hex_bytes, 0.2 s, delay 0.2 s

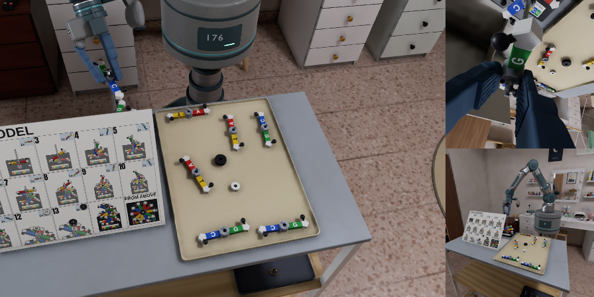R -204 727 737, 35 77 -54, 85 -1 53, 22. Base. Camera 962, 6 80 59, 100 -8 0

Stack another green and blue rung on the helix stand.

9237FB962800800800FFF800800800
